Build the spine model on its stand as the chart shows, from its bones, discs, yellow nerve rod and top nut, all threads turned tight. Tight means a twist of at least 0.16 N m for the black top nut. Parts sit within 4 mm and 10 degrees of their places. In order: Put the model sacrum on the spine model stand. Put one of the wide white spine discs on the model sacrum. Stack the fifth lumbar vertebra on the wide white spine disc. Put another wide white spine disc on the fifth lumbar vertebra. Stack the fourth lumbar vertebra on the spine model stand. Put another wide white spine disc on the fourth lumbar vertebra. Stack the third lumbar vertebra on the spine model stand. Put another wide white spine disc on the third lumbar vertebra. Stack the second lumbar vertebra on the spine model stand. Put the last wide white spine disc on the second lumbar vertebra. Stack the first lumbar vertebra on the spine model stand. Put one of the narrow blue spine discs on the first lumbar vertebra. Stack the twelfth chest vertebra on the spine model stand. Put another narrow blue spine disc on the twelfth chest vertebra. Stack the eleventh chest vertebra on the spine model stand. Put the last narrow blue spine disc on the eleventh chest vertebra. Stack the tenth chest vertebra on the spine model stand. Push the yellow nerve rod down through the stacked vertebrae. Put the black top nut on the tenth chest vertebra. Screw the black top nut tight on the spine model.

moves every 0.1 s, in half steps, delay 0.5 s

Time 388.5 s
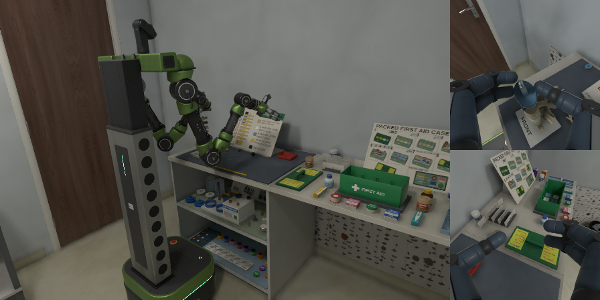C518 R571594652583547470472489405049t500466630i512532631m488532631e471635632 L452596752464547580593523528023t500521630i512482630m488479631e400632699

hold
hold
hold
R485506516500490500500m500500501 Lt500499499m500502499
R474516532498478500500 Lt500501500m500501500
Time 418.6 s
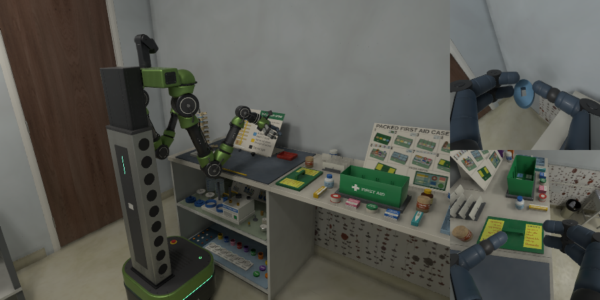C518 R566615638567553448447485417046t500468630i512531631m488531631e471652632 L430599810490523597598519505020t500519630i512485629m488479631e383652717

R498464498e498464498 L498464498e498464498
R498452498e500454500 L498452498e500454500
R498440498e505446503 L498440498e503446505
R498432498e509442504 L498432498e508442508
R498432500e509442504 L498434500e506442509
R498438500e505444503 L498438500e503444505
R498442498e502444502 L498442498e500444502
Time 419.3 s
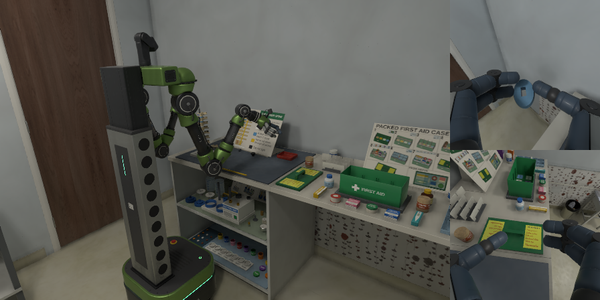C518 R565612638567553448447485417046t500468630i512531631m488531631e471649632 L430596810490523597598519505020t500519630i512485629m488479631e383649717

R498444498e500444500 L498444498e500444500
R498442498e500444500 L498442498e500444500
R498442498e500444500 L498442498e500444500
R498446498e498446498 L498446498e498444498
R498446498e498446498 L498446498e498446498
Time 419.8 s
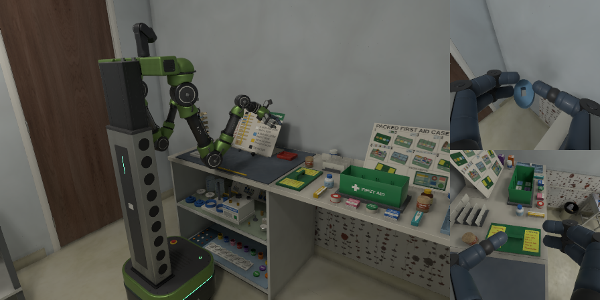C518 R565601638567553448447485417046t500468630i512531631m488531631e472637633 L430584810490523597598519505020t500519630i512485629m488479631e384637718

R498444498e500446500 L498446498e500446500
R498444498e500446500 L498444498e500446502
R498444498e500446500 L498444498e500446500
R500444498e500446500 L498444498e500446500
R498444498e500446500 L498444498e500446500
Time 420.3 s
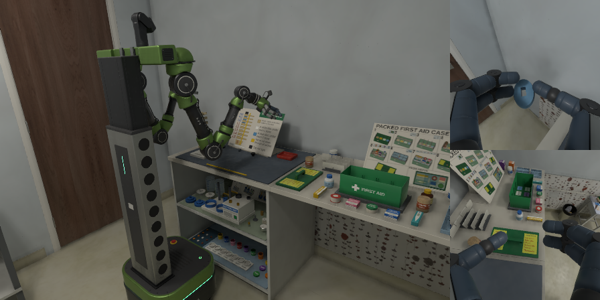C518 R565588638567553448447485417046t500468630i512531631m488531631e472625633 L430571810490523597598519505020t500519630i512485629m488479631e384625718

R498444498e500446500 L498444498e500446500
R498444500e500446500 L498444498e500446500
R498446500e498446498 L498446498e498446498
R498454498e491448496 L498454498e492448493
R498464498e489458496 L498466498e492458492
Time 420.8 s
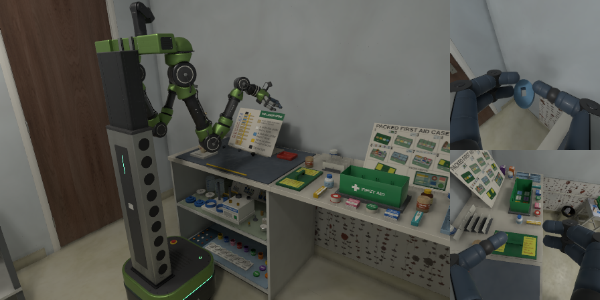C518 R565576638567553448447485417046t500468630i512531631m488531631e472614633 L430560810490523597598519505020t500519630i512485629m488479631e384614718

R498478498e491474498 L498478498e495472495
hold
hold
L498498500
hold
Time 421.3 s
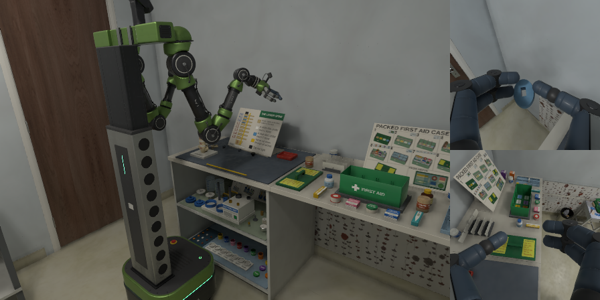C518 R566565638567553448447485417046t500468630i512531631m488531631e472603633 L430549810490523597598519505020t500519630i512485629m488479631e384603718

hold
hold
L504506481498494498500
L512518462494488499500
L524532441490480500500
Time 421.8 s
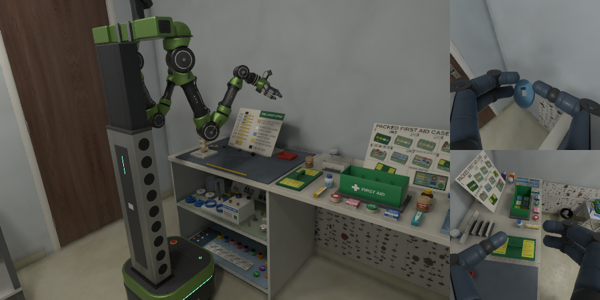C518 R566563638567553448447485417046t500468630i512531631m488531631e471599632 L430547810490523597598519505020t500519630i512485629m488479631e383599717

L533542425485474499500
L538548412485470499500
L538552403485466497500
L537556398485466497500
L536560396487466497500m500504499
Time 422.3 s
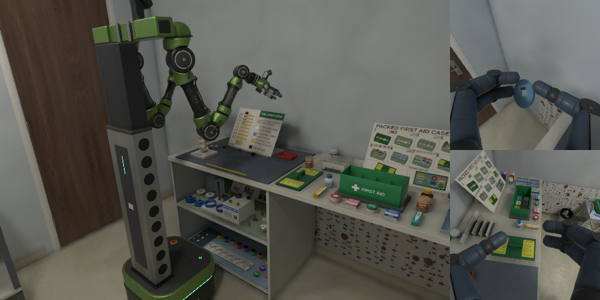C518 R565563638567553448447485417046t500468630i512531631m488531631e471599632 L431549807486525596598519509020t500519630i512485629m488479631e383599716

L536562396487466499500t500497498
L536562396487466499500t500496498m500505498
L536558396487464499500i500501500m500506498
L536556394487464499500t500495498
L536552394487464497500i500502499m500507497
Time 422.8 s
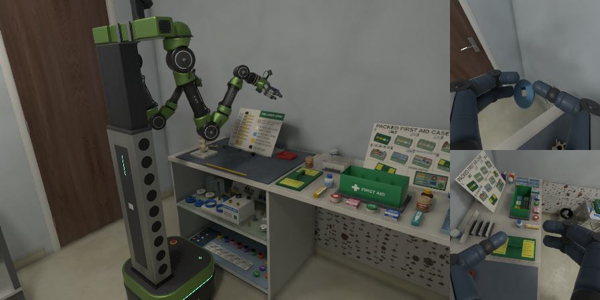C518 R566563638567553448447485417046t500468630i512531631m488531631e471599632 L439560788466535587594520528020t500519630i512485629m488479631e387600709

L532552397489464496500
L524552417491470498500
L516550441494480499500
L507538468496488499500
L501528485t500497499i500499501m500506498
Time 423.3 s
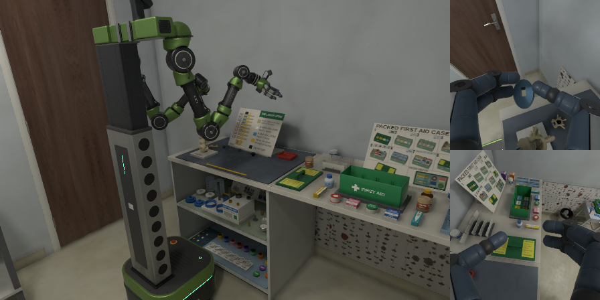C518 R566563638567553448447485417046t500468630i512531631m488531631e471599632 L446573765447543573584522549019t500518629i512485629m488479631e393598703

Lt500498499i500498501m500505498
hold
Lt500498499
hold
hold
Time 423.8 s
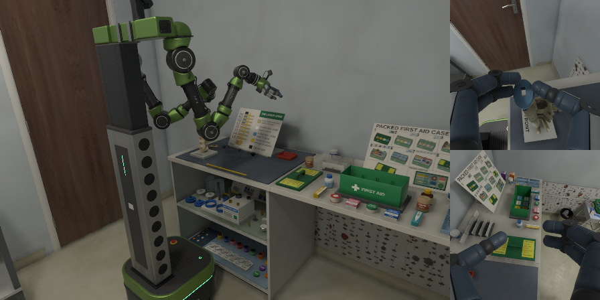C518 R566563637567553448447485417046t500468630i512531631m488531631e471599632 L451583751436546561575524561018t500518629i512486629m488479631e399597700

hold
hold
L494498501
L492498502
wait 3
L498500500
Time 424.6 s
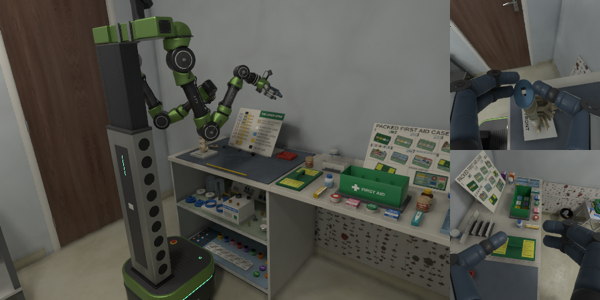C518 R566563638567553448447485417046t500468630i512531631m488531631e471599632 L451584751436547560575524561020t500518630i512485629m488479631e399597700

L498504500500496500500
L498508500500494498500
L498508500500494498500
L496508501
L496508501
L496512501
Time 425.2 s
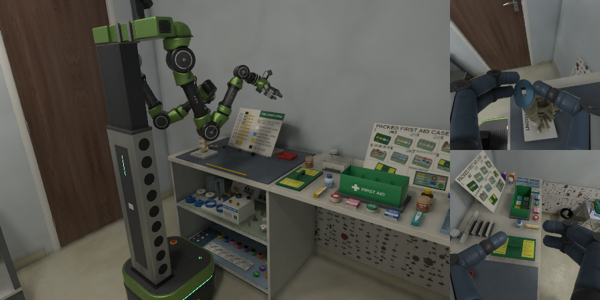C518 R566563638567553448447485417046t500468630i512531631m488531631e471599632 L450584751435547560575524561020t500518630i512485629m488479631e398597700

L496512501
L496514501
L498514498
L498514498
L498512498
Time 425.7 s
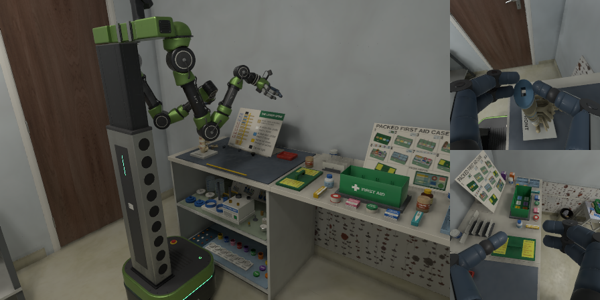C518 R566563638567553448447485417046t500468630i512531631m488531631e471599632 L450586751434547558573524564020t500518630i512485629m488479631e399597700

L496512501
L496512501
L496510501
hold
hold
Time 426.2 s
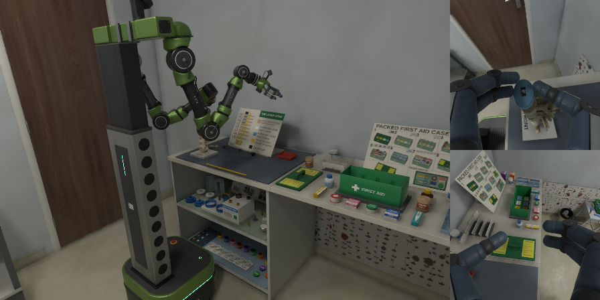C518 R566563638567553448447485417046t500468630i512531631m488531631e471599632 L451589751434547558573524564020t500518630i512485629m488479631e397597700

hold
L496500499
hold
hold
hold
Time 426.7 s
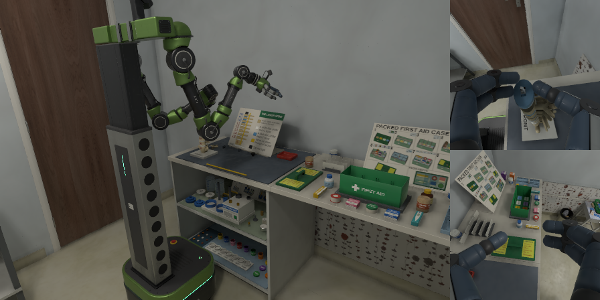C518 R566563638567553448447485417046t500468630i512531631m488531631e471599632 L451592751434547558573524564020t500518630i512485629m488479631e396598700

L496508501
L496516501
L496522501
L496524499
L496522499
L496516501
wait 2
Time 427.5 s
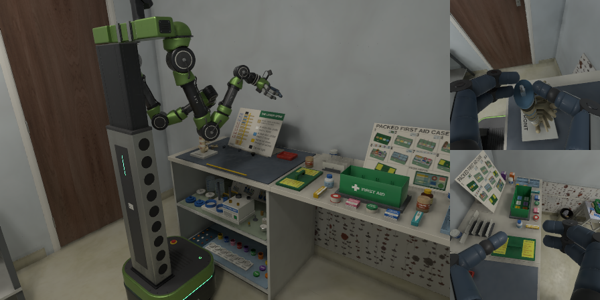C518 R566563638567553448447485417046t500468630i512531631m488531631e471599632 L450593751434547558573524564020t500518630i512485629m488479631e396598700

hold
L496500499
hold
hold
hold
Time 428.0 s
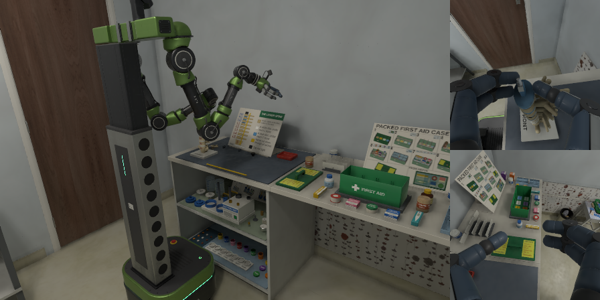C518 R566563638567553448447485417046t500468630i512531631m488531631e471599632 L450597751434547558573524564020t500519630i512485629m488479631e394598700

Lt500498500m500503499
Lt500499500m500501500
Lt500501500i500499500m500499500
Lt500502500i500498500m500498500
L496500501t500503500i500496500m500496500
Lt500504500i500495500m500495500
Lt500512500i500486501m500489503
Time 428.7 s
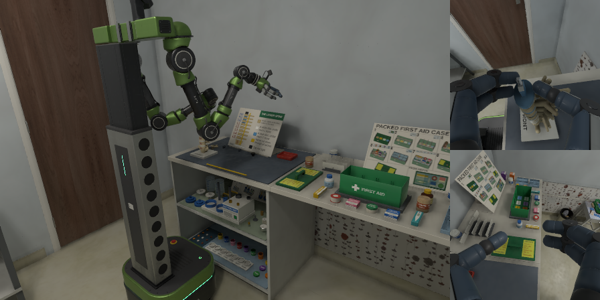C518 R566563638567553448447485417046t500468630i512531631m488531631e471599632 L450597751434547558573524564020t500519630i512485629m488479631e394598700

Lm500493500
Lt500508499m500496499
hold
Li500498500
hold
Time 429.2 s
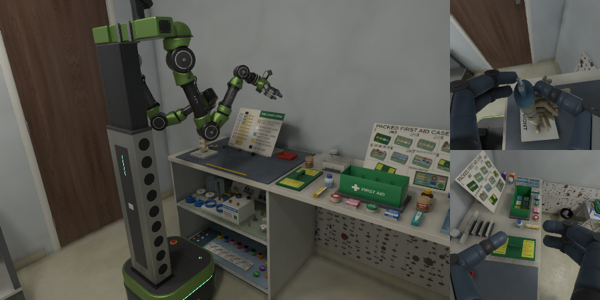C518 R566563638567553448447485417046t500468630i512531631m488531631e471599632 L450597751434547558573524564025t500521630i512482629m488476631e394598700

L498498498
L503492495
L512482489
L534466478496502501500
L557454471492506500500
L574460483482516500500
L579478503474524502500
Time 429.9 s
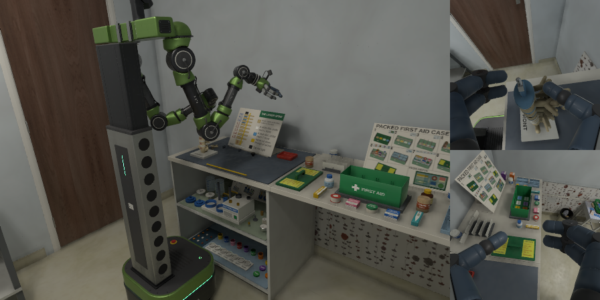C518 R566563638567553448447485417046t500468630i512531631m488531631e471599632 L450597751434547558573524564047t500533629i512469630m488469631e394598700

L571494525467530501500
L562506539465532500500
L550510548465534498500
L537510557467536497500
L519510567469538497500
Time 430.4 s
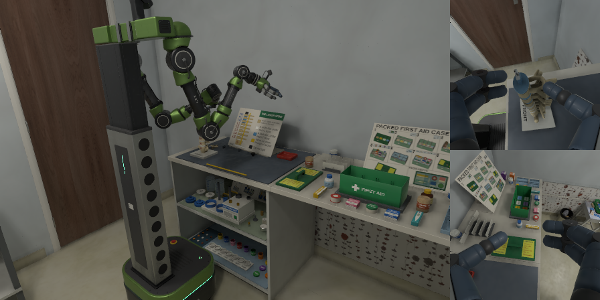C518 R566563638567553448447485417046t500468630i512531631m488531631e471599632 L457592748435549558575526561047t500533629i512469630m488469631e403595699

L503508577470540496500
L482508586474542495500
L463510592477544497500
L451520591478544495500
L448532587476542495500
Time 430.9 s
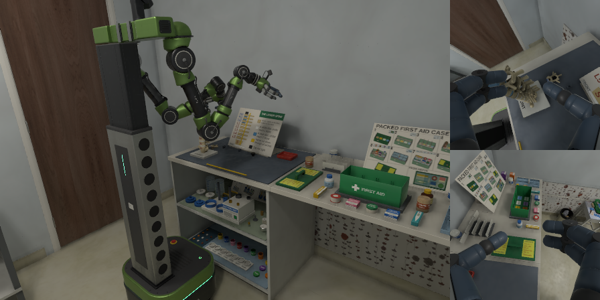C518 R566563638567553448447485417046t500468630i512531631m488531631e471599632 L472592755449563558586539533047t500533629i512469630m488469631e411591704

L453550572470536492500
L463564555465530491500
L474576539459524491500
L483584524457518491500
L489586513455514492500
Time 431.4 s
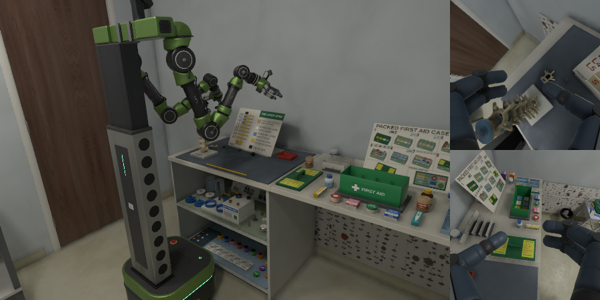C518 R566563638567553448447485417046t500468630i512531631m488531631e471599632 L471595771465574558591541502047t500533629i512469630m488469631e405592713

L493586504453512490500
L496588499453514490500
L497592495455516490500
L500600492459522489500
L505608487464526487500
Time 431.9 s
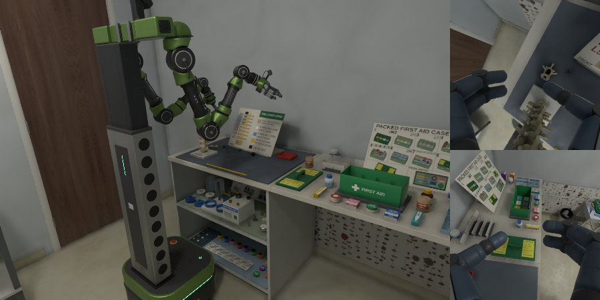C518 R566563638567553448447485417046t500468630i512531631m488531631e471599632 L464609784483589542590532469047t500533629i512469630m488469631e396594720

L509618486473532488500
L511624485483534487500
L509616486492530490500
L506600489496520493500
L500564492499512496500
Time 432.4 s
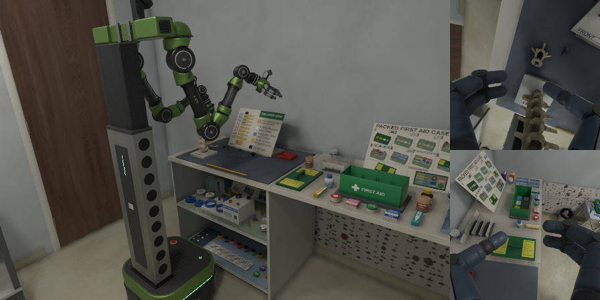C518 R566563638567553448447485417046t500468630i512531631m488531631e471599632 L463626784490598515587516454047t500533629i512469630m488469631e394594726

L499532496
hold
hold
hold
L498498498
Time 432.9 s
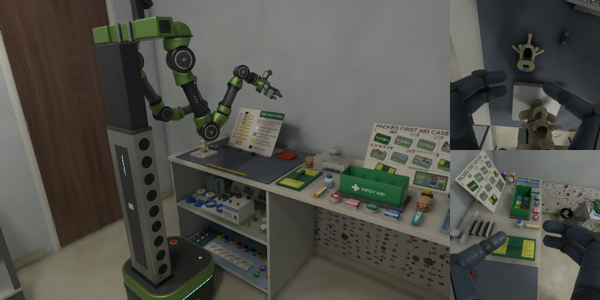C518 R566563638567553448447485417046t500468630i512531631m488531631e471599632 L466653780499600500575501434047t500533629i512469630m488469631e394592729

hold
L496510499
L495528497500498500500
L495548497
L495558497
L498558498
L498552498
